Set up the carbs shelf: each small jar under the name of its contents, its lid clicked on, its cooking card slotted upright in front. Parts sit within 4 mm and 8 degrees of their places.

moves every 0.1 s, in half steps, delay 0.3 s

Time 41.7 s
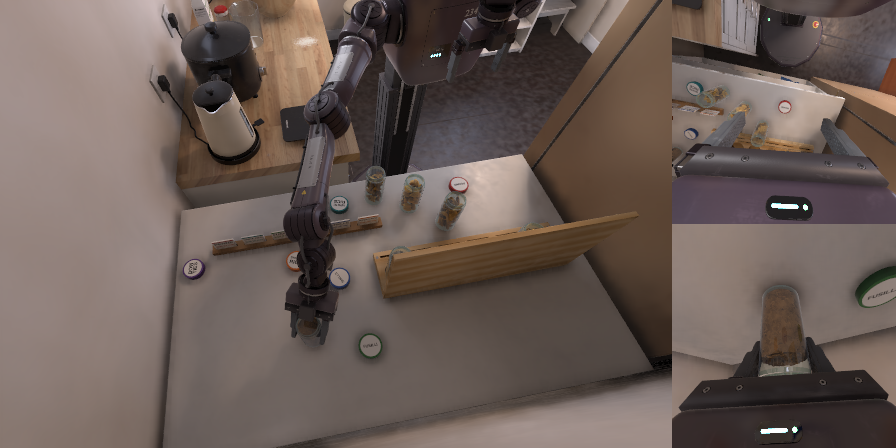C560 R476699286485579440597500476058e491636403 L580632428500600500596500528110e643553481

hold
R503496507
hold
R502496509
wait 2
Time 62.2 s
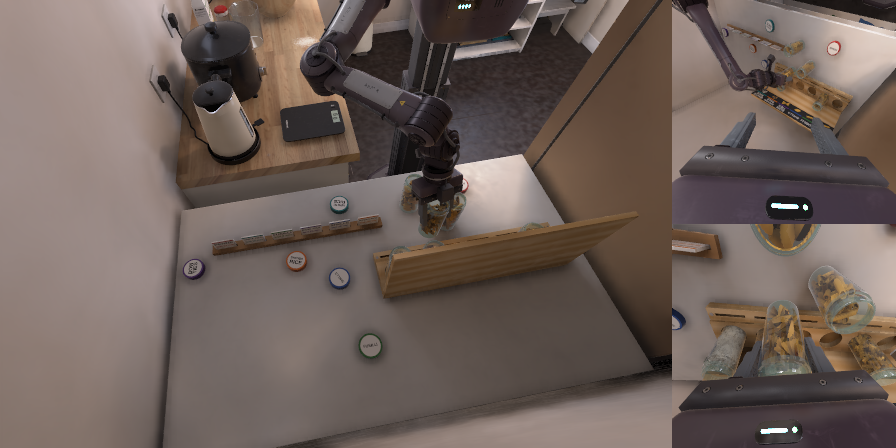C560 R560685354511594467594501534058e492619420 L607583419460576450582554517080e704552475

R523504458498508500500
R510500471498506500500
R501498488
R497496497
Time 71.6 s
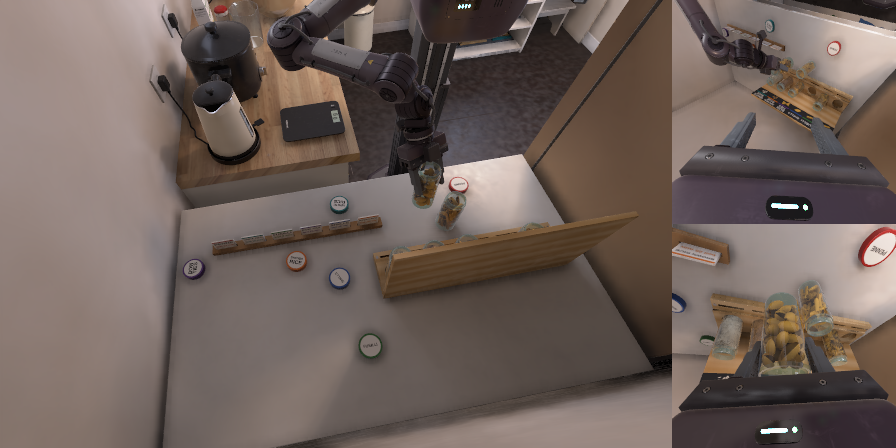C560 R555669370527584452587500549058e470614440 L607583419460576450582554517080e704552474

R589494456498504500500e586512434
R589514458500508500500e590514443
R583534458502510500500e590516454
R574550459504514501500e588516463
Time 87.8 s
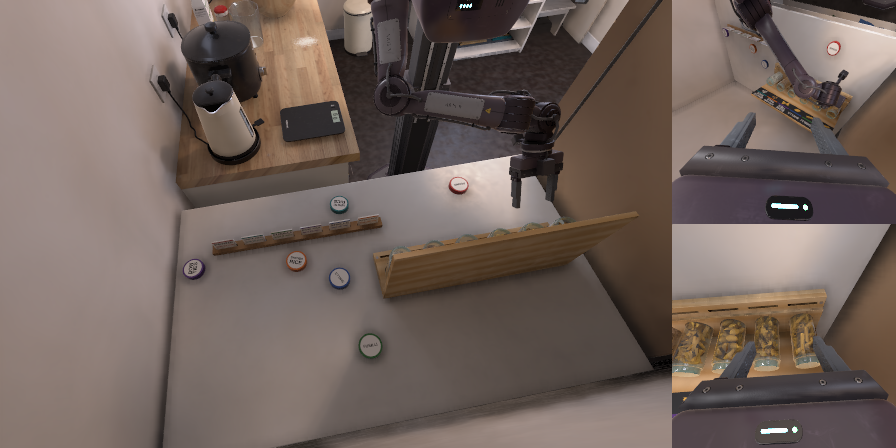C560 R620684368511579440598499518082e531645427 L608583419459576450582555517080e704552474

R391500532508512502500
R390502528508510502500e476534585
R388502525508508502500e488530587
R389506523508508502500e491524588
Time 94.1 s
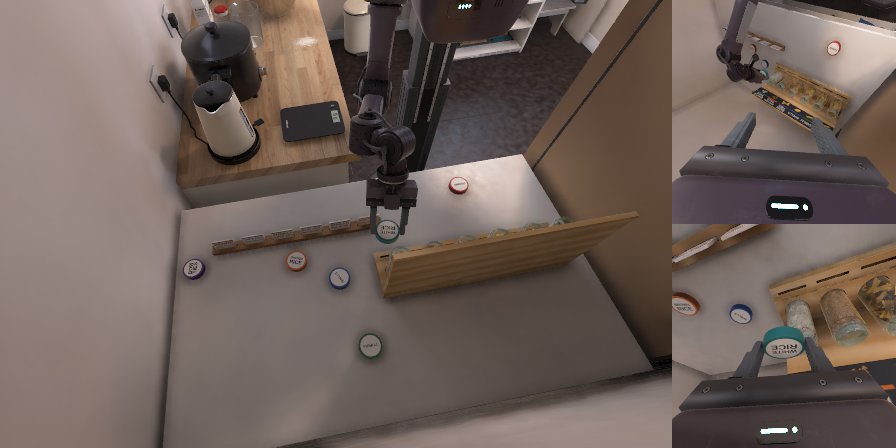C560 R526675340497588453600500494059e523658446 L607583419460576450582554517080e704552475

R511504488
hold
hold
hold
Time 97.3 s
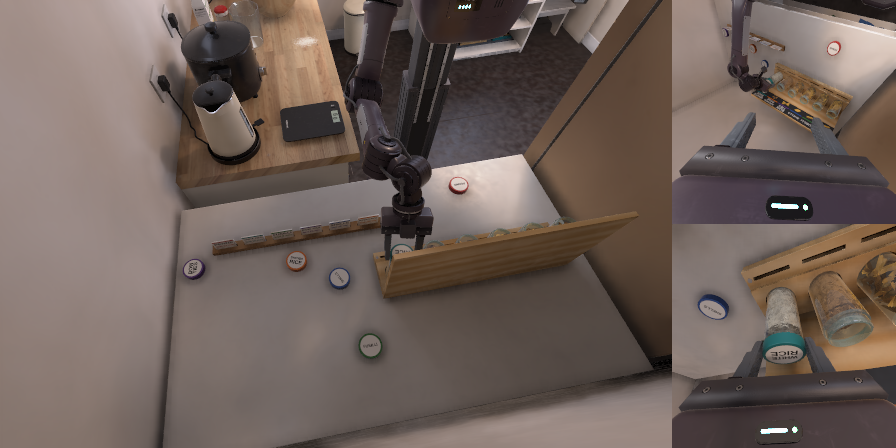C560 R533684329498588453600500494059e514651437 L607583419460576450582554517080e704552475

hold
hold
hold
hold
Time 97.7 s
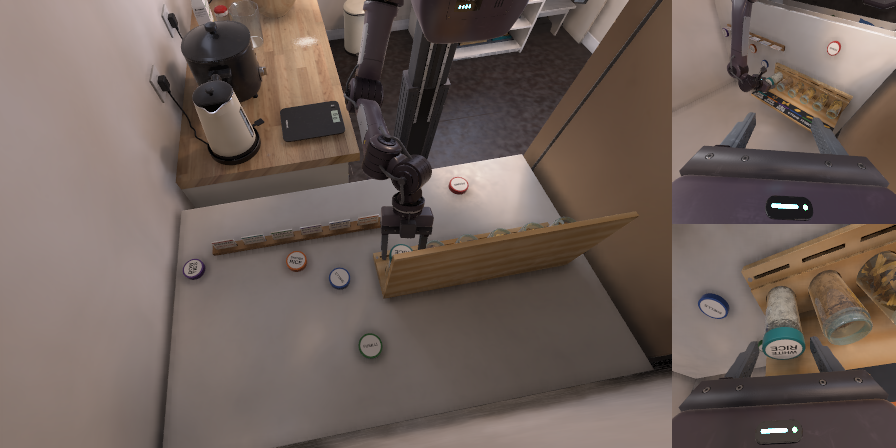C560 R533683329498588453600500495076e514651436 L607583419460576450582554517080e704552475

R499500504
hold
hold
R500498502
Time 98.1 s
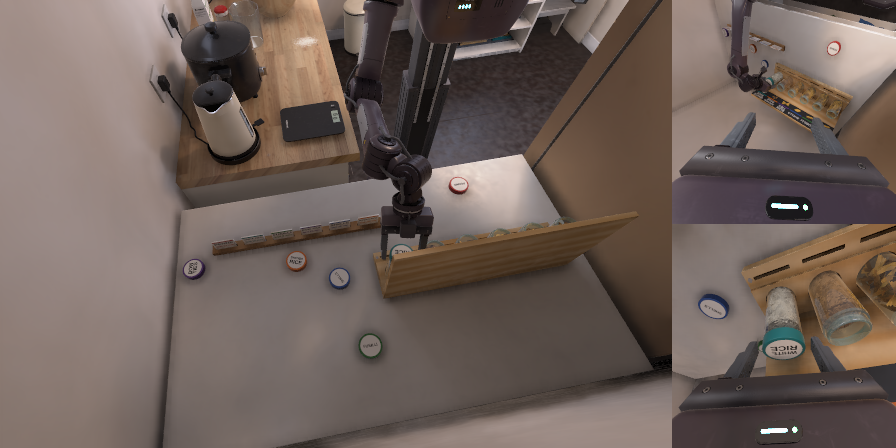C560 R533683329498588453600500495076e514651436 L607583419460576450582554517080e704552475

hold
R499492504
R498486510
R493478515
R482470519500500500506
R462468523
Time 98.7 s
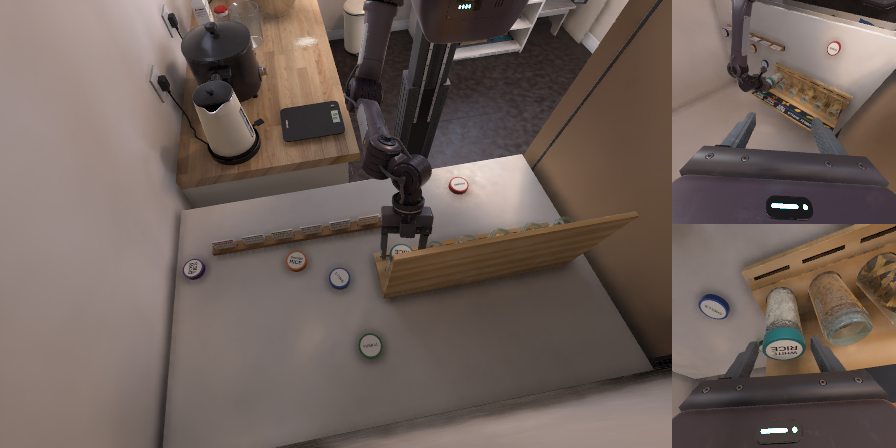C560 R533683329498588453600500495076e514651437 L607583419460576450582554517080e704552475

R443472527
R425484527
R409498524
R401514522
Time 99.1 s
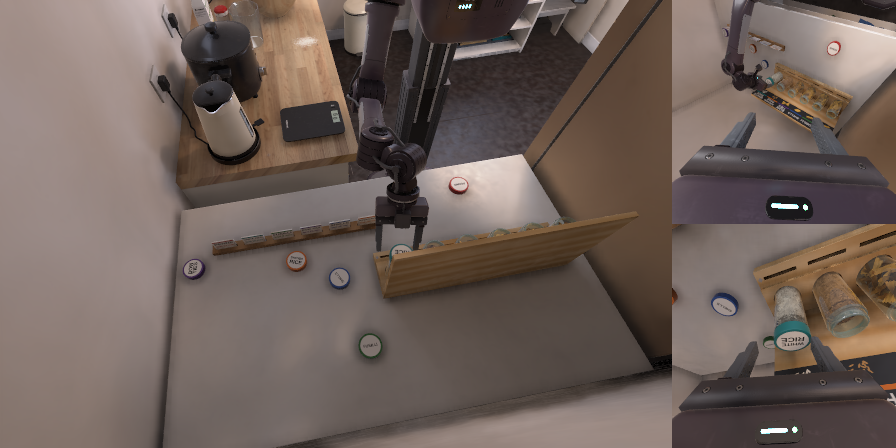C560 R528677333498588453600500494076e517653438 L607583419460576450582554517080e704552475

R399528523
R403538522e435498527
R406544521e430494532
R408550521
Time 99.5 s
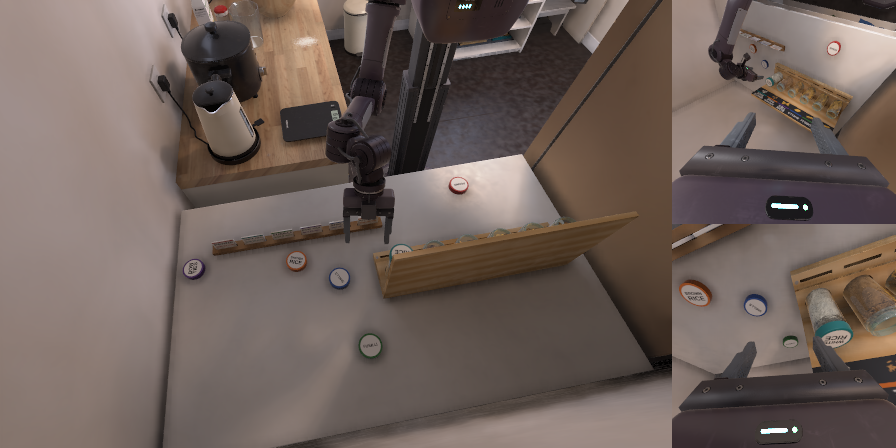C560 R509677337498588453600499494082e516654441 L607583419460576450582554517080e704552475

R411554522
R414554520
R418554519498500502500
R429548518
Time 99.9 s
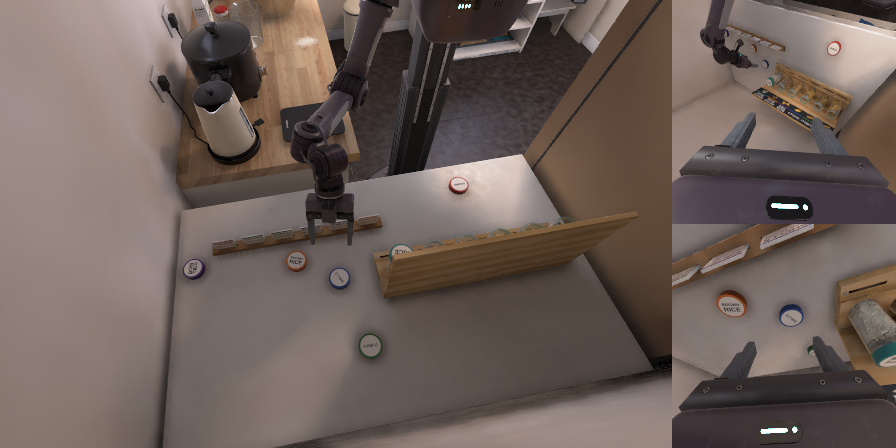C560 R488687342498589454600499495082e503653447 L607583419460576450582554517080e704552475

R441538516
R459524512
R476516509
R489508506
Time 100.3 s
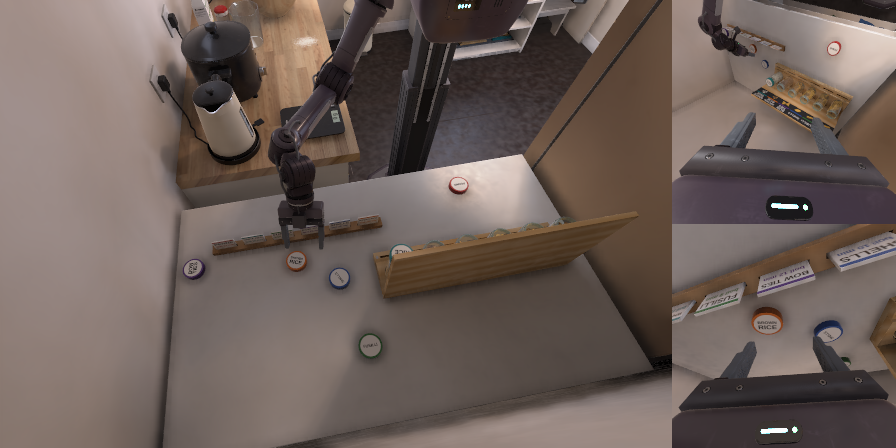C560 R469699345498588453600500495082e493651453 L607583419460576450582554517080e704552475

hold
hold
hold
hold
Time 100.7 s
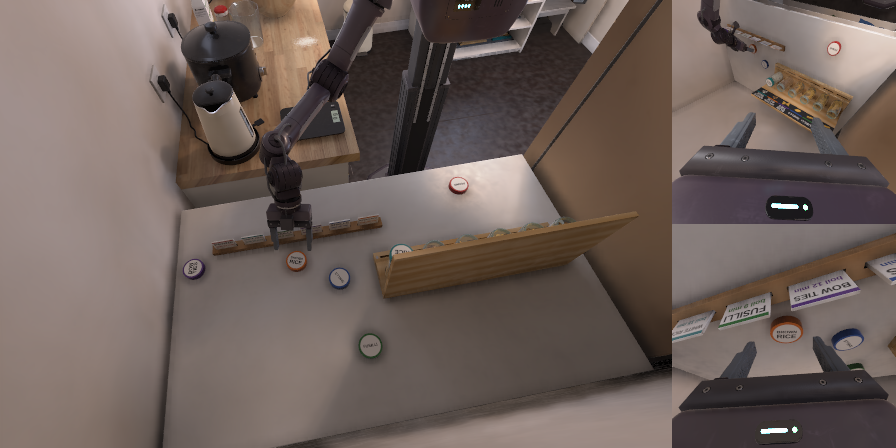C560 R462704347498588453600500495082e491650453 L607583419460576450582554517080e704552475

R503496503
R504496501
hold
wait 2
R504502501
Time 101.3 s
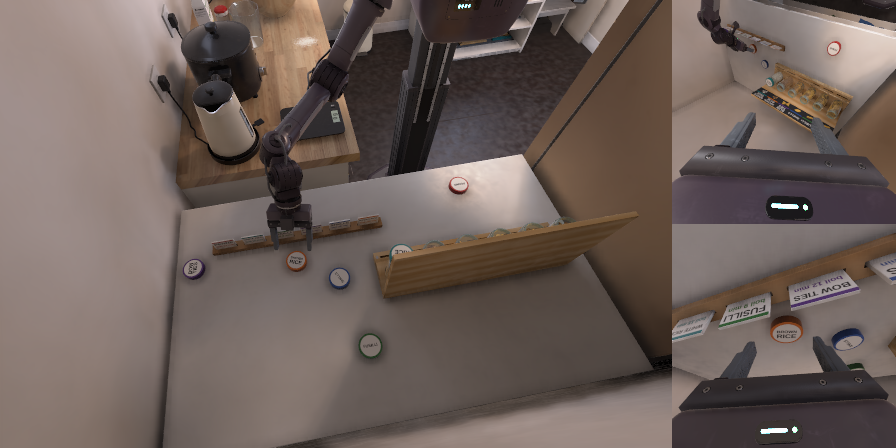C560 R463704347498588453600500495082e491650453 L607583419460576450582554517080e704552474

R505510497
R506522491
R505530485
R504534482
R502534482500502500493
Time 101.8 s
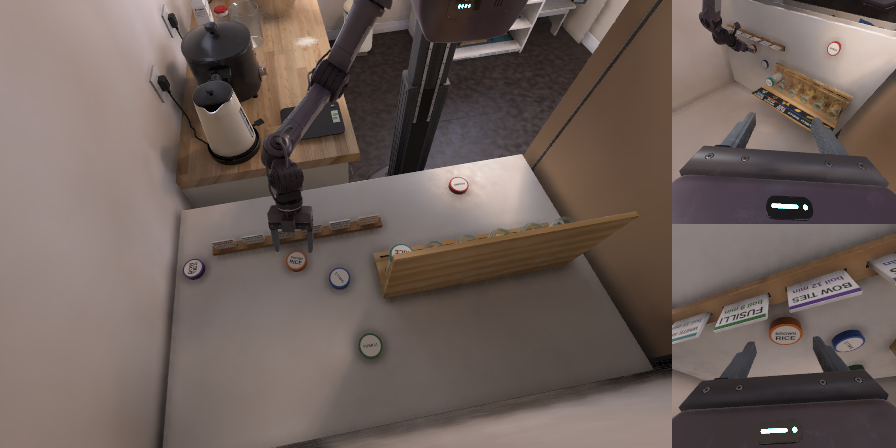C560 R463706346498588453600500495082e491650453 L607583419460576450582554517080e704552474

R503524488
R503512497
R502502500
hold
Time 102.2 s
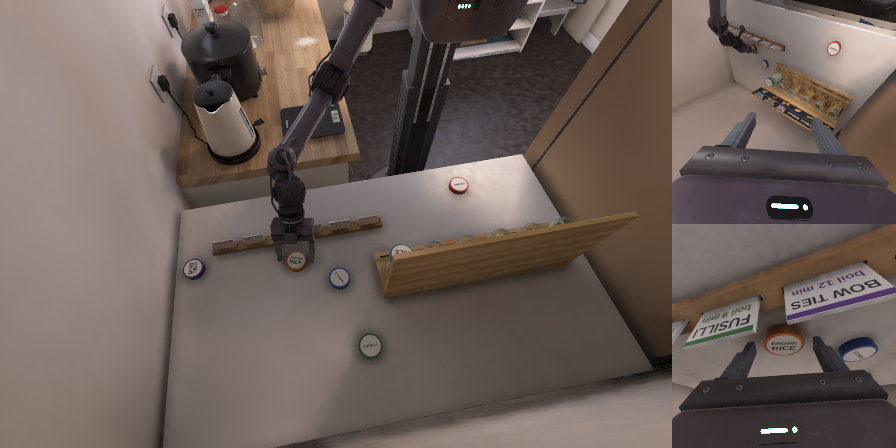C560 R464714341497588453600500494082e492648449 L607583419460576450582554517080e704552474

R502498502
R502498502500500500473
hold
hold
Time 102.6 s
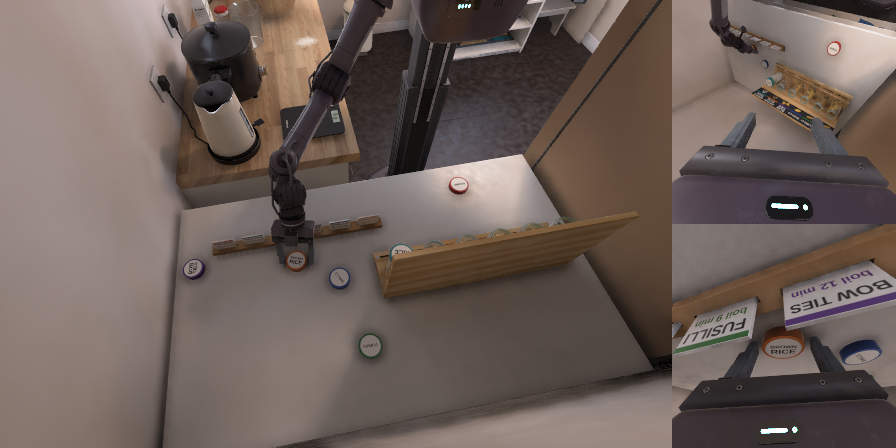C560 R464715341497588453600500494075e492648448 L607583419460576450582554517080e704552475

hold
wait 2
R503490503
R508480502500498502500
R523464499
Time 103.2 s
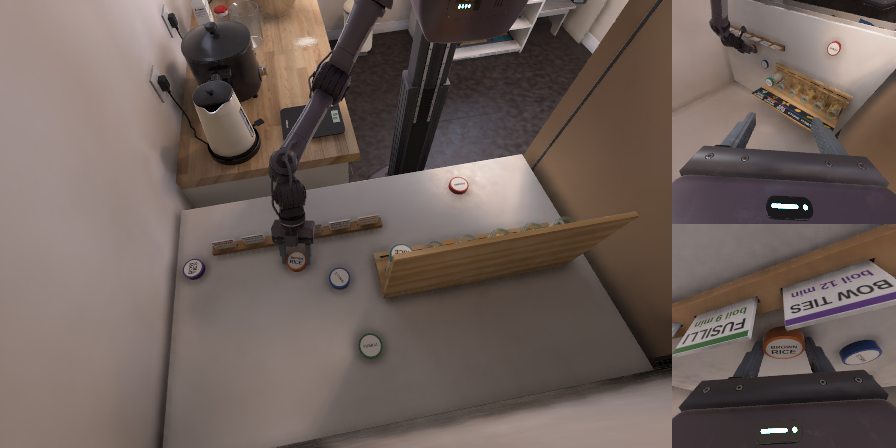C560 R464715341497588453600500494058e492648447 L607583419460576450582554517080e704552475

R537448498500498500500
R556434496500496500500
R571428495500494500500
R579426494498494500500
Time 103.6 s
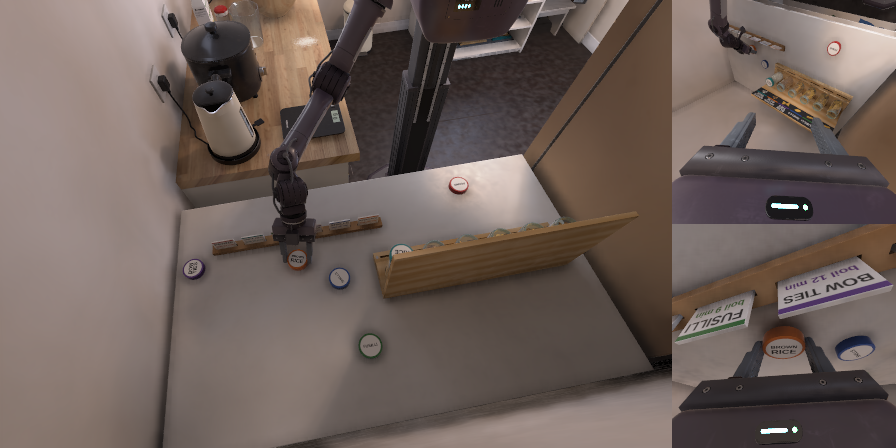C560 R466711341497588453600500495058e492648449 L607583419460577450582554517080e704552474

R583428493498494500500
R587432494498494500500
R590434493498494498500
R592438491500492498500
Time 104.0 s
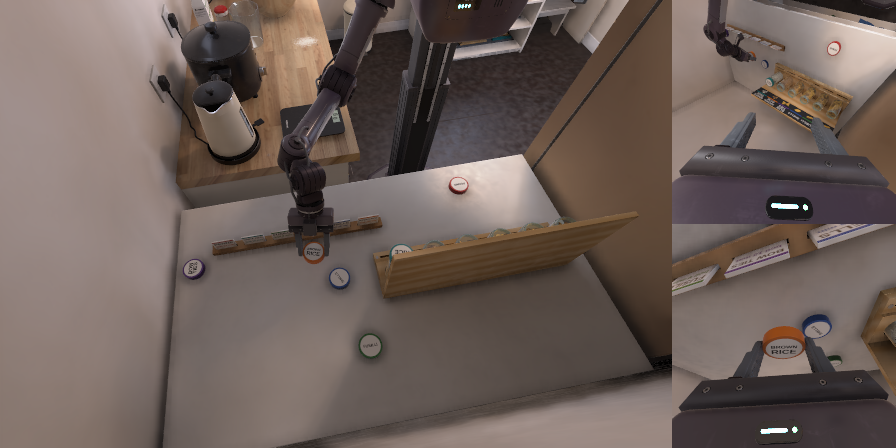C560 R480696339499588452600501498058e497651449 L607583419460576450582554517080e704552474

R596444492500492500500
R600452493498494500500
R602460493498494500500
R604468493500492500500
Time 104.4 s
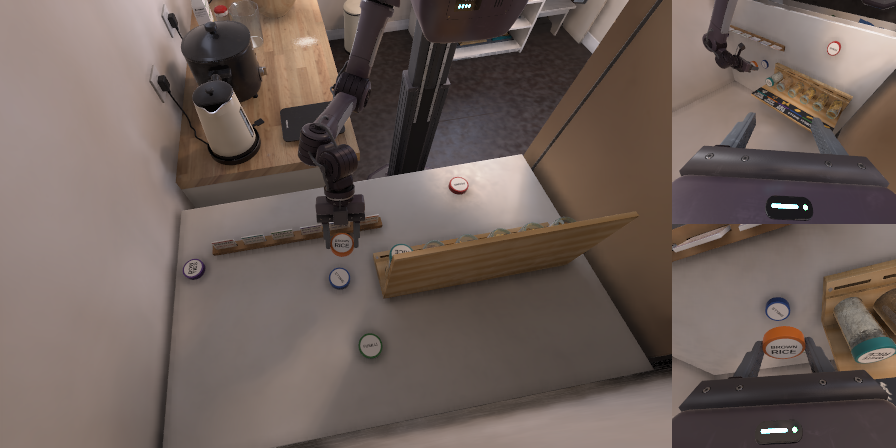C560 R500682337502587451600500503058e508653443 L607583419460576450582554517080e704552474

R604480493500492500500
R606492492500492500500
R604504493502492500500
R593512495502492500500
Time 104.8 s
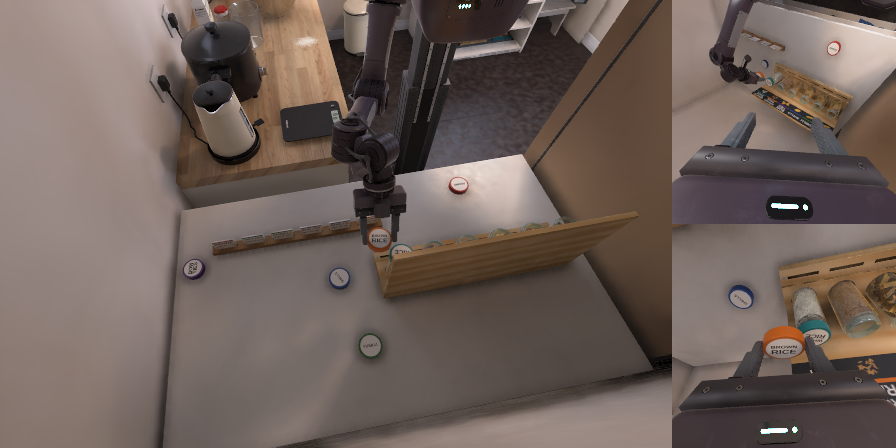C560 R522673335504587451600500508058e521653438 L607583419460576450582554517080e704552475

R579516496502494498500
R556516498502496498500
R535512499
R514506503500498500500
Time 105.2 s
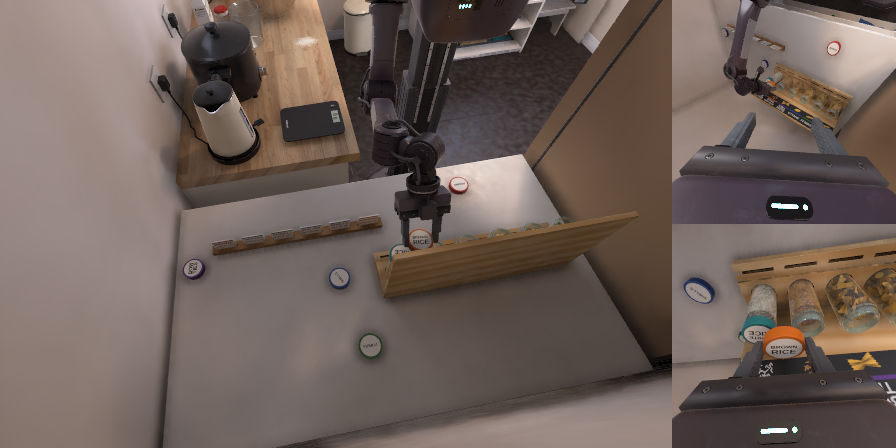C560 R545673334506588452599501514058e525653436 L607583419460576450582554517080e704552475

hold
hold
hold
hold
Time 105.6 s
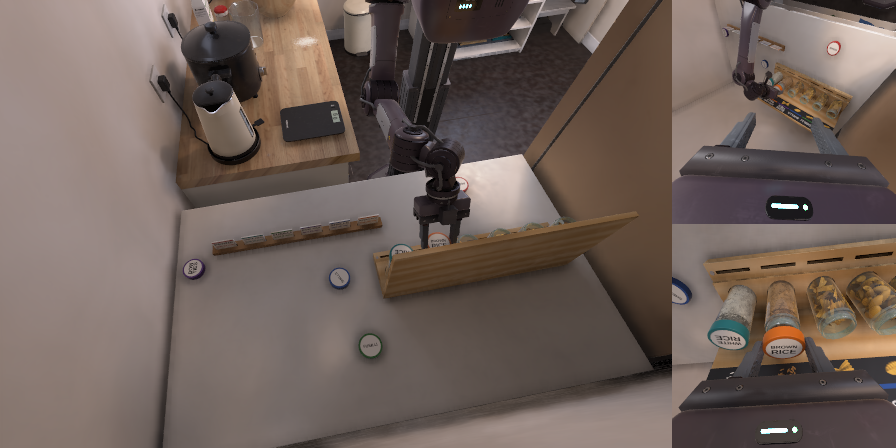C560 R554676333507588454599501516058e525652435 L608583419460576450582554517080e704552475

hold
R498498502
R496498501
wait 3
R500504502
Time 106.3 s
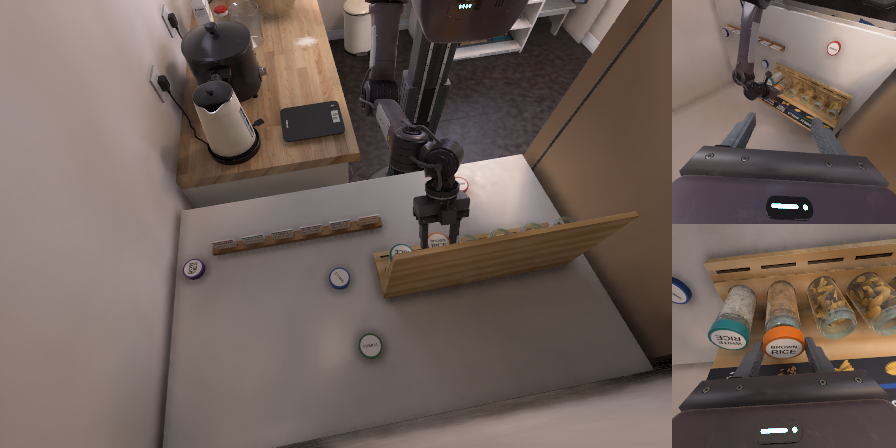C560 R554676333507588454599500517058e525652435 L607583419460576450582554517080e704552475

R500512500
R498518500
R498520502
R498520502
R499518504
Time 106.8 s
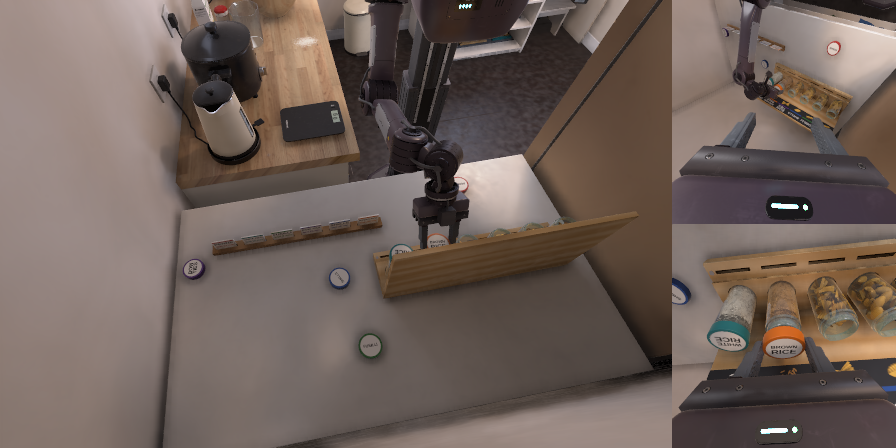C560 R554678333507588454599500517058e524652435 L607583419460576450582554517080e704552475

R499518504
R497522505
R496532507
R496542509
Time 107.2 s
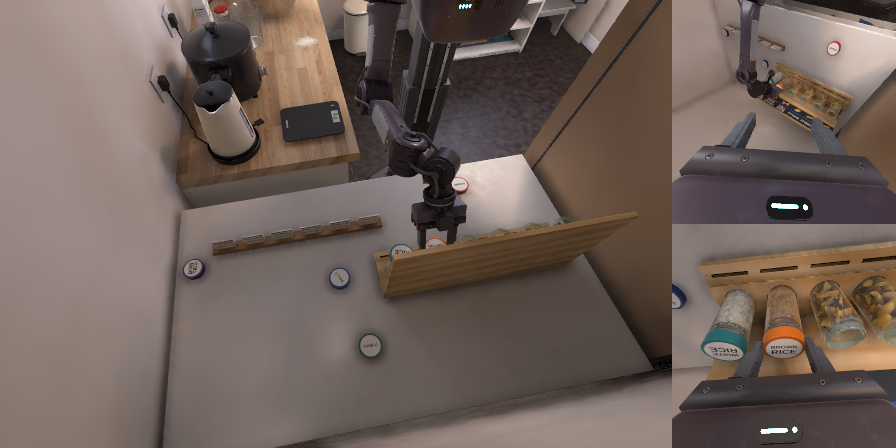C560 R554682332508588454599500517058e521652436 L607583419460576450582554517080e704552475

R496542509
R498528508
R499508504
R500492502
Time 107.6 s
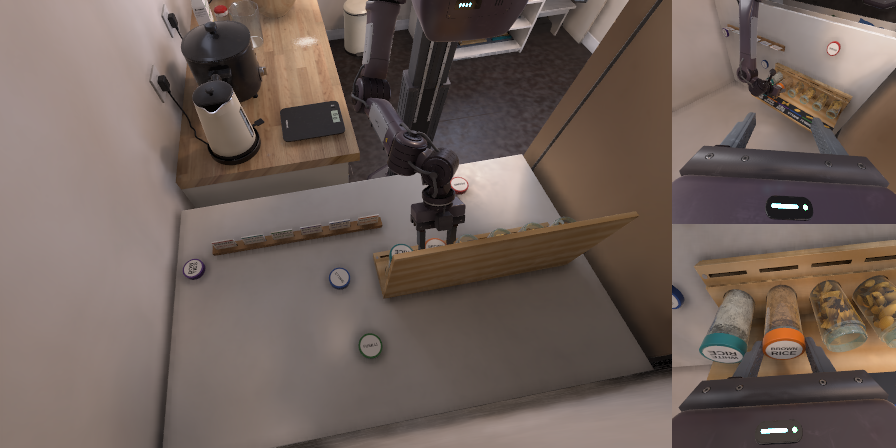C560 R554684333508587451599500517059e519652437 L608583420460576449582555517080e704552474

R498488500
hold
R499488504
hold
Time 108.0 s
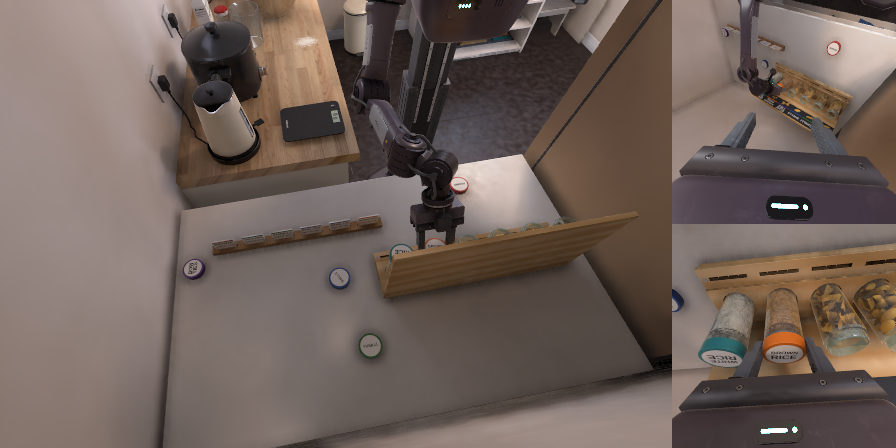C560 R554685333508588453599500517058e520653437 L607584419460576450582554517080e704552474

hold
hold
hold
R500496502498500500518
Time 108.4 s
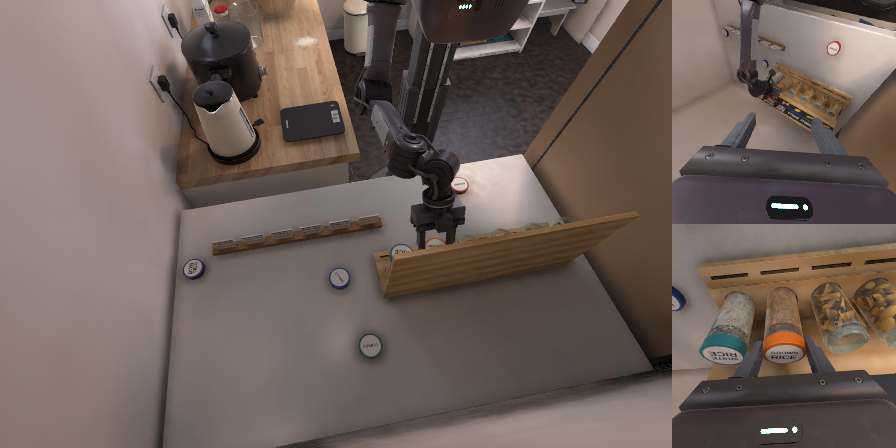C560 R554684332507588454599500517058e521652437 L607583419460576450582554517080e704552475

hold
R499496504500500500500
hold
hold
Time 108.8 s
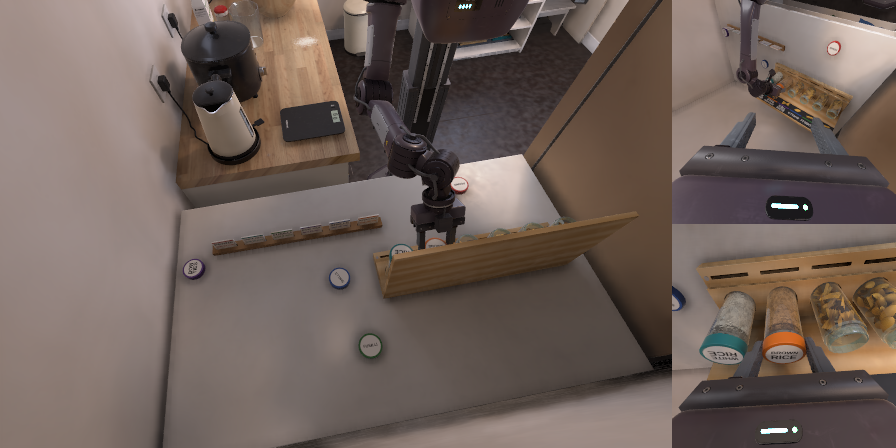C560 R554684332508588453599500517058e521652437 L607583419460576450582554517080e704552475

hold
R500500502
hold
hold
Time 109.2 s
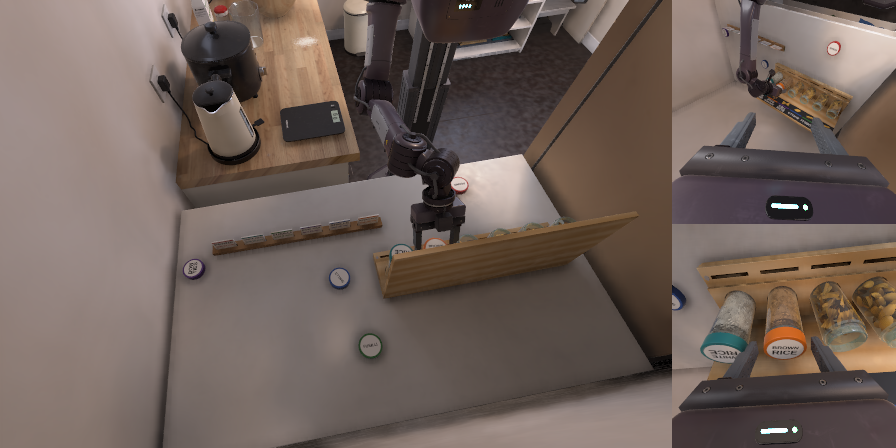C560 R554683332508588453599500517076e521652437 L607583419460576450582554517080e704552475

hold
R498490508
R497482514
R487476522
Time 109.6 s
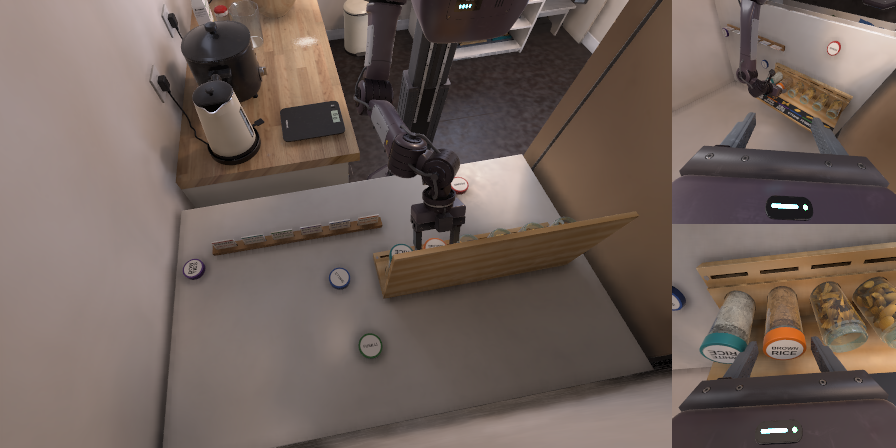C560 R554683332508588454599500517076e521652436 L607583419460576450582554517080e704552475

R473474529500500500506
R452478535e515512515
R432486539e514512519
R415504535e504512521
